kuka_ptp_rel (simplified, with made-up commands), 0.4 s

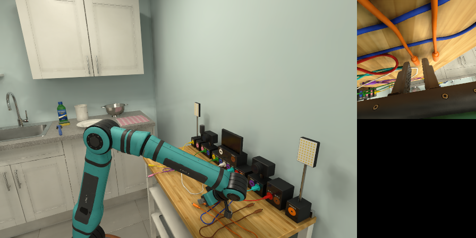R joints 50 12 101 28 105 -144, 501 -373 881, -2 73 -68, -100 -3 0, 22. Camera -49 -910 1482, 60 76 -27, 78 -62 -3

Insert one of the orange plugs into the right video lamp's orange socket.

PTP_REL {A1 -0.04, A2 0.01, A3 0.07, A4 0.01, A5 -0.09, A6 -0.01}
